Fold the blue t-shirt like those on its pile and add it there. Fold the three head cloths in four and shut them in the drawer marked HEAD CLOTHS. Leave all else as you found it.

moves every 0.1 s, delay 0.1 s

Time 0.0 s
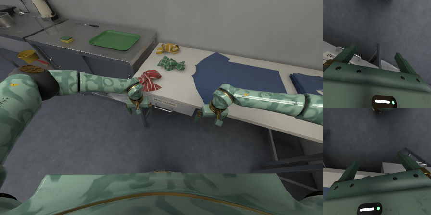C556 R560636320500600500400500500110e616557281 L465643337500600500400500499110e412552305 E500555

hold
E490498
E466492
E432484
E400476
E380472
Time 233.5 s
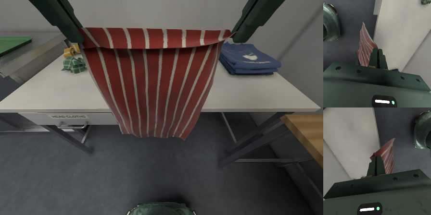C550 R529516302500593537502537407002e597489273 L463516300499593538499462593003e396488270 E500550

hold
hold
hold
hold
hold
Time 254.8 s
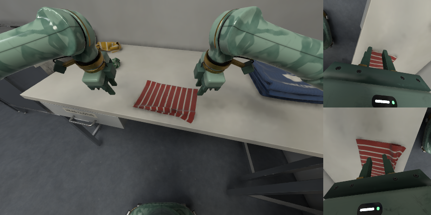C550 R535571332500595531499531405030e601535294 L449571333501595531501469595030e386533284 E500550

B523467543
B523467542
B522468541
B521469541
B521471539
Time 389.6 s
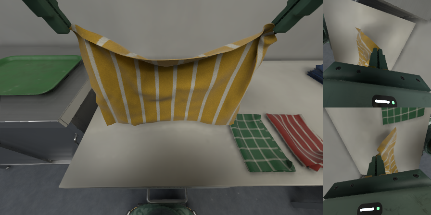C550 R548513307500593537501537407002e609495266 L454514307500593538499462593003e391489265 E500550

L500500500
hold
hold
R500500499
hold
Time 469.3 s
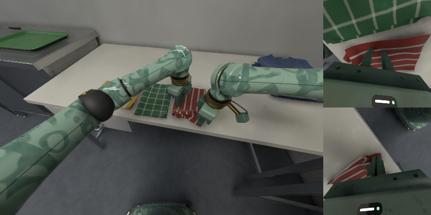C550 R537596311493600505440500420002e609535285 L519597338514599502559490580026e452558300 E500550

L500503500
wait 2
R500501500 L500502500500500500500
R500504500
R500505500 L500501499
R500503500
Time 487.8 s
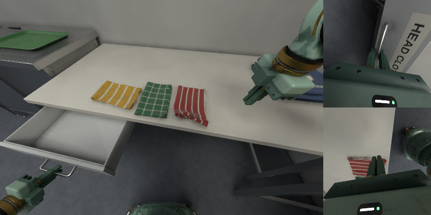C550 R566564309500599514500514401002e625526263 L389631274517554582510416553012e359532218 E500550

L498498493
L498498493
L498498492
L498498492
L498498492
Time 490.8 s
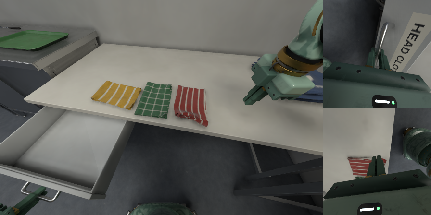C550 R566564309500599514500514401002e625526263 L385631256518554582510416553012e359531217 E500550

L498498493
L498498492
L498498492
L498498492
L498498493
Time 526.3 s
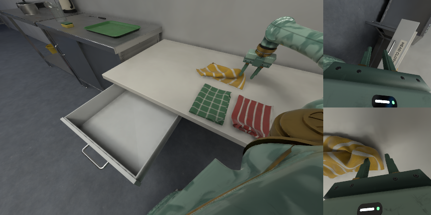C550 R616585380504600507584501446043e616534303 L395624232511554583508416554032e386534147 E465550

R489466488498500501500e502501497
R476477484497500502500
R466486482497500501500
R460491483497500501500
R458495484497500501500
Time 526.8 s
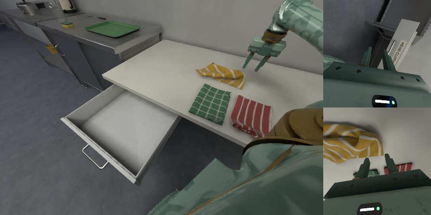C550 R605572373503600505584500446043e617533301 L395625233511554583508416554032e386534148 E465550

R457497485497500502500
R457498484
R457499484498500502500
R458500483497500501500
R458502483497499500500
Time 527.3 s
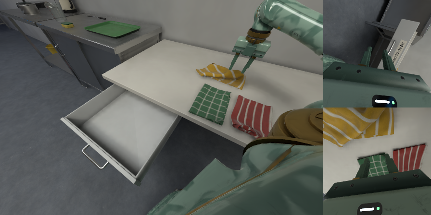C550 R582571365501600502584500446043e616533304 L395625233511554583508416554032e386534148 E465550

R459506483498499499500
R460510483498499499500
R461513482498499499500
R462516483498499499500
R464518484498499499500
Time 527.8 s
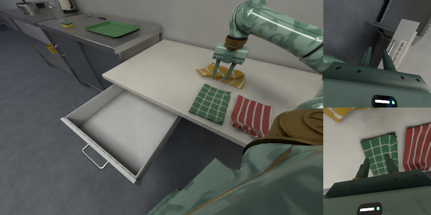C550 R561576356503600499585496447043e611536310 L395625233511554583508416554032e386534148 E465550

R465519484498499498500
R472517487
R480513490
R490507494500499500500
R496502498
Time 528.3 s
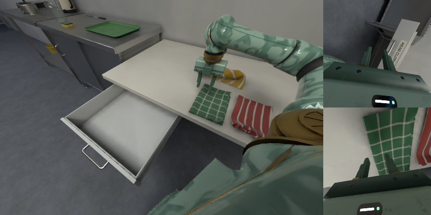C550 R546584350506600497585493448043e605540317 L395625233511554583508416554032e386534148 E465550

hold
hold
R501504499
R501510499
R500516499
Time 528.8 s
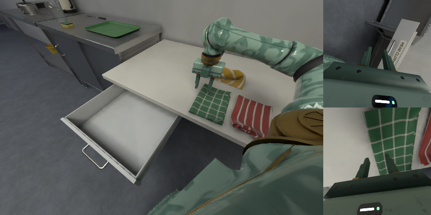C550 R546586350506600497585493449043e605541317 L395625233511554583508416554032e386534148 E465550

R500519499
R500517499
R500512499
R500506500
hold
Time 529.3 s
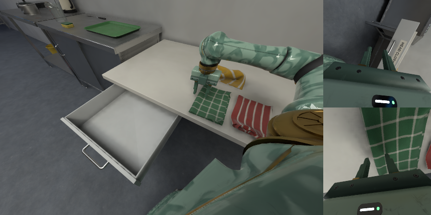C550 R546594349506600497586493449043e605542316 L395625233511554583508416554032e386534148 E465550

hold
hold
R501502499
R501508499
R500510499
R500509500
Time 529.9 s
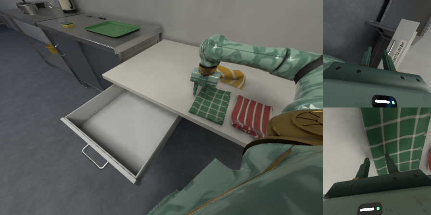C550 R546597349506600497586493449043e606542316 L395625233511554583508416554032e386534148 E465550

R500506500
R501504500
R501504499
R501503499499500500500
hold
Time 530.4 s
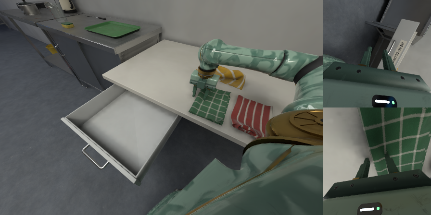C550 R546598350506600497586494449044e606542316 L395625233511554583508416554032e386534148 E465550

hold
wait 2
R500503500499500500492
hold
R501502499500500500492
hold
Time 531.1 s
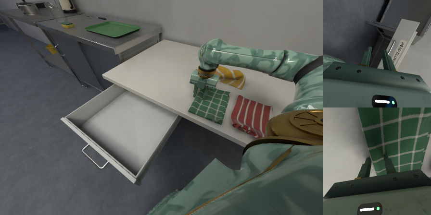C550 R546598350505600496586494449029e606542316 L395625233511554583508416554032e386534148 E465550

R500502500500500500492
R500503500
R500503500499500500492
R500502500
R500502500500500500494
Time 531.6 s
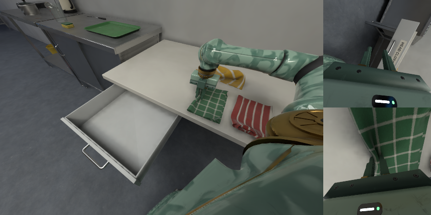C550 R546598349506600496586493449014e606542316 L395625233511554583508416554032e386534148 E465550

hold
hold
R500503500
R500503500500500501495
hold
hold
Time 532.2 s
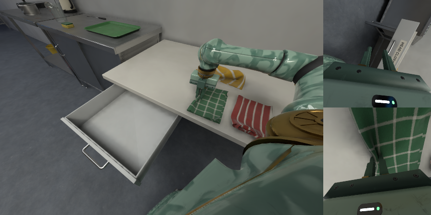C550 R546598350505600496586494449012e606542316 L395625233511554583508416554032e386534148 E465550

R500502499
hold
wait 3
R499498500498501497500
R497493502496502494500
R492490505494502491500
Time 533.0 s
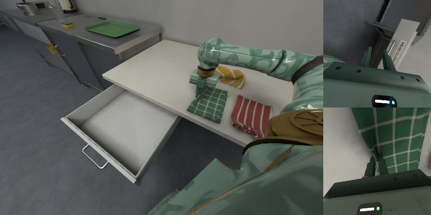C550 R545597350509599493585489448011e603544318 L395625233511554583508416554032e386534148 E465550

R487488508494500489500
R482491513495497489500
R477495516496494490500e459501526
R475498516496493492500e460493523
R475498514497493493500e462488519
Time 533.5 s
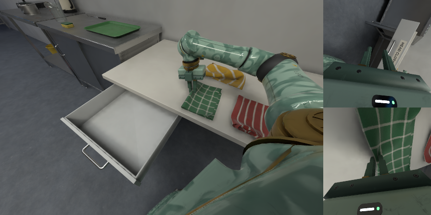C550 R535593356528595485583468455011e584546331 L395625232511554583508416554032e386534148 E465550

R476498511498491494500e465489515
R477498508498488495500e468491512
R479499507499486497500e473493509
R480500505500484498500e478494506
R481500504500484498500e479495505
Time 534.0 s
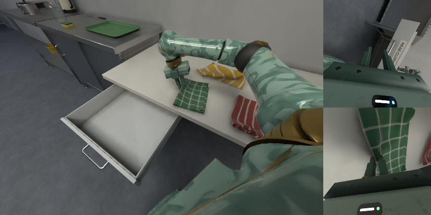C550 R523593361539591489588460476011e568541337 L395625232511554583508416554032e386534148 E465550

R482499504500484498500e480496504
R484500504500484498500e483496503
R485499503500485498500e484495502
R485500502500485499500e486496502
R486500502500484499500e488496501
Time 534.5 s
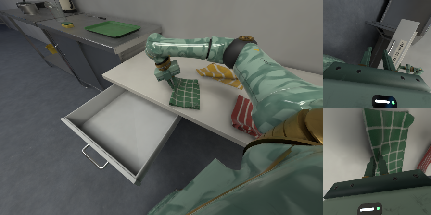C550 R514593363544590501590456502011e558538339 L395625233511554583508416554032e386534148 E465550

R487500501500484499500e490497501
R487499499501484499500e490499501
R487500496501484499500
R487499496500484500500
R488499495500484500500
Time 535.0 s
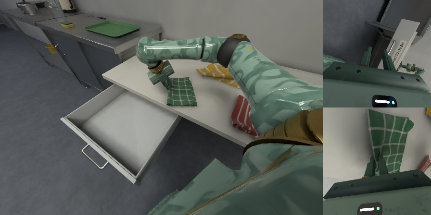C550 R507593363543589515584454528011e554538339 L395624232511554583508416554032e386534148 E465550

R488499494500485499500e494498500
R488500494501485499500e493497500
R487500493501484499500
R487500492501484499500
R487499491501485499500
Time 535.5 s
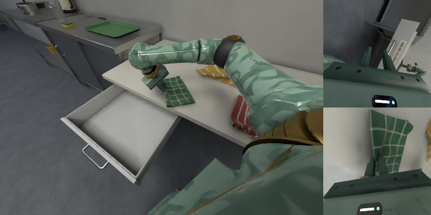C550 R500593359539588528571452551011e550539339 L395625233511554583508416554032e386534148 E465550

R488499489502485498500
R488500488502484498500
R487500487501484498500
R487500487501485499500
R490499488502488499500
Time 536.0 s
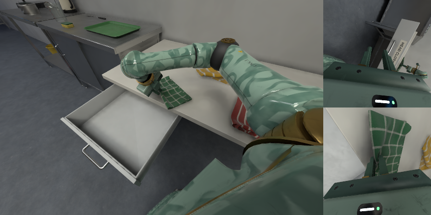C550 R493593353532586541553448567011e547541339 L395625233511554583508416554032e386534148 E465550

R493499491501491499500
R496500495
R499500498500499500500
hold
hold
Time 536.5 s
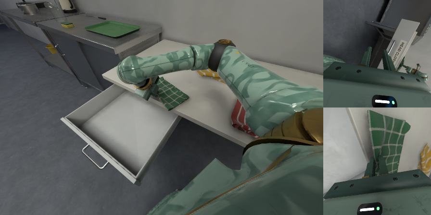C550 R491593351529585544547447571011e546541339 L395625233511554583508416554032e386534148 E465550

Re500496500
Re498487500
Re497477500
Re496472499
Re494469497
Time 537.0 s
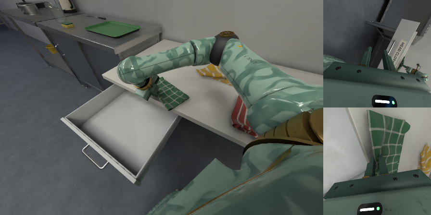C550 R491593351529585545547447571011e544533339 L395625232511554583507416554032e386534148 E465550

Re493470496
Re493473495
hold
hold
hold
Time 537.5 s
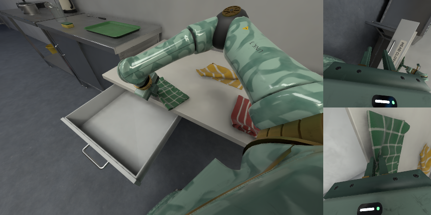C550 R491593351529585544547447571011e542523338 L395625233511554583508416554032e386535148 E465550

hold
hold
R498500495501500499500
R494500490502500499500
R489501483503499499500
R487502479503499498500
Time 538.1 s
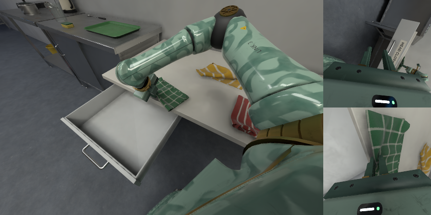C550 R489593348530584546546445570011e537522337 L395625233511554583508416554032e386534148 E465550

R486504478503500498500
R486507478503500498500
R488513480502500498500
R490519483502500499500
R492522486
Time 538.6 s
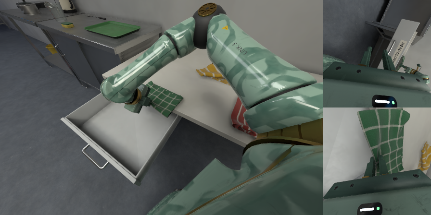C550 R482598337533580550543440567011e522523333 L395625233511554583508416554032e386534148 E465550

R492523487501500500500
R492523486500500500500
R491523486499500501500
R491522486498499502500
R491522484496499503500
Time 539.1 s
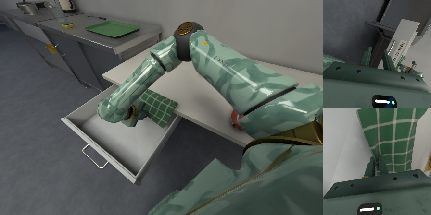C550 R477611330533580551543440567011e514531330 L395625233511554583508416554032e386534148 E465550

R489519481493500505500
R487516479489500507500
R485513477487500508497
R485511476487500509500
R484509475487500509500
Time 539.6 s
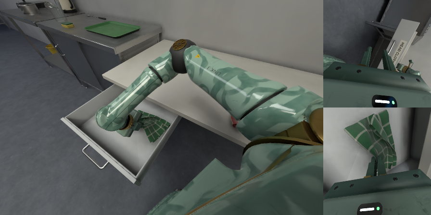C550 R470620319524590536549457576003e514540331 L395625233511554583508416554032e386534148 E465550

R484507474487500509500
R484506474487500509500
R484505474487500509500
R487504479489500507500
R491502484492500505500
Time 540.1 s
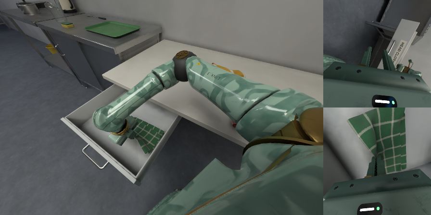C550 R461624305509599514554483583003e516548331 L395625233511554583508416554032e386534148 E465550

R495500492
hold
R500499499
hold
hold
R498501496497500502500
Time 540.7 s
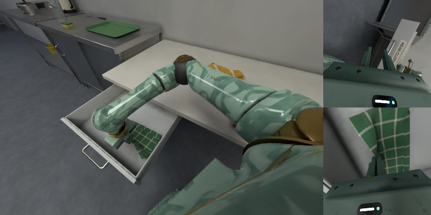C550 R460624302506599509554489583003e517549331 L395625233511554583508416554032e386534148 E465550

R494502491493500504500
R491503486490500507500
R489503483488500508500
R490502485489500508500
R493501489491500506500
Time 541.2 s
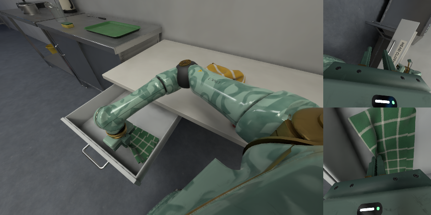C550 R455626296496600494554507584003e520556331 L395625233511554583508416554032e386534148 E465550

R497501494
R499500498
hold
hold
hold
R500500500500500500521
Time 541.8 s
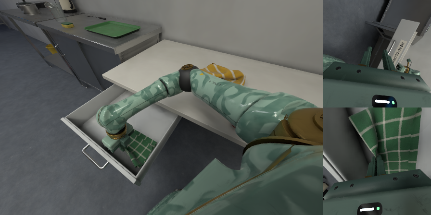C550 R454626294493599488554514583003e522557332 L395625233511554583508416554032e386534148 E465550

hold
hold
hold
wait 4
R499491496498501501500
R497481494497501502500
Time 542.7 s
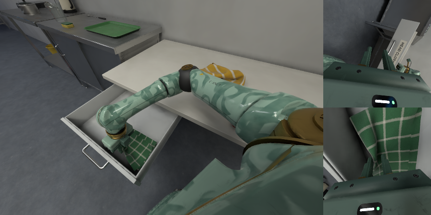C550 R454626294493599488554514583024e522557332 L395625233511554583508416554032e386534148 E465550

R499469497500502501500
R502461502503504498500
R506458507504506497500
R509459510504507496500
R512461512503510496500
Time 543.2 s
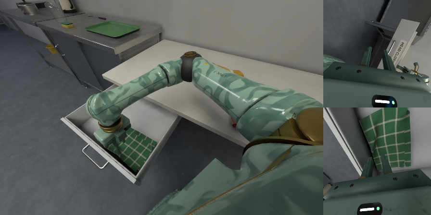C550 R455608295492599491560512579024e522542334 L395625233511554583508416554032e386534148 E465550

R515464513502513497500
R519466516502516497500
R522467519502516497500
R525470520502516497500
R528473520501516497500
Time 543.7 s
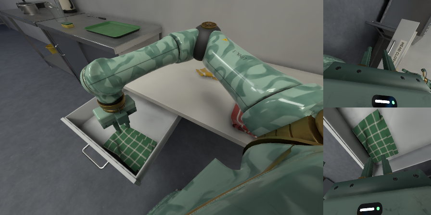C550 R464589303495600497579506562024e532526336 L395625233511554583508416554032e386534148 E465550

R530476521501516497500
R531479522502516497500e532477499
R532483521502516497500
R533487520501517498500
R534489521500517499500
